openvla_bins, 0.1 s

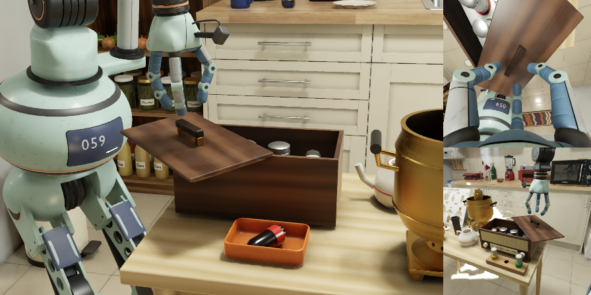R -68 -81 1025, 9 92 37, -86 26 -44, 48, tips 0 -38 147, 25 15 149, -26 15 150. Base. Camera 1209, -3 -94 -35

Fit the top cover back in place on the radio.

128 128 128 128 128 128 73 128 128 128 126 127 127 130 128 127 128 128 128
